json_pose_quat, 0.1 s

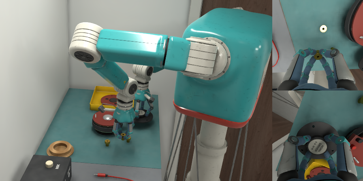R 347 -71 57, 0 -1 -100, 98 18 0, 51, tips 0 -32 123, 32 0 122, 0 32 123, -33 0 123. L 315 149 73, 0 -1 -100, 91 -41 0, 16, tips 0 15 123, 14 0 122, 0 -14 123, -16 0 123. Base. Camera -169 1128 801, 37 -82 -44, -90 -44 7
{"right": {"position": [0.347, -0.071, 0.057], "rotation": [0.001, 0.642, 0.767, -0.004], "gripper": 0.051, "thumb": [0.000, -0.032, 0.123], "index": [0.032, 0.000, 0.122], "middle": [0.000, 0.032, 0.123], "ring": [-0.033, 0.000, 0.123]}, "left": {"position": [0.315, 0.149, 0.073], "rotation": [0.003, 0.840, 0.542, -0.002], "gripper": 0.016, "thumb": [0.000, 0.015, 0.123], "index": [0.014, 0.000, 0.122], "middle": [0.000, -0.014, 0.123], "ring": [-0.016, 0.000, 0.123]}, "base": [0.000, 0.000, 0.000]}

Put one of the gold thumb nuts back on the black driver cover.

{"right": {"position": [0.358, -0.061, 0.107], "rotation": [0.001, 0.642, 0.767, -0.005], "gripper": 0.037, "thumb": [0.000, -0.021, 0.119], "index": [0.016, 0.000, 0.118], "middle": [0.000, 0.016, 0.118], "ring": [-0.016, 0.000, 0.118]}, "left": {"position": [0.307, 0.167, 0.091], "rotation": [0.002, 0.840, 0.542, -0.003], "gripper": 0.002, "thumb": [0.000, 0.004, 0.117], "index": [0.000, 0.000, 0.115], "middle": [-0.001, 0.001, 0.114], "ring": [0.002, 0.000, 0.113]}}
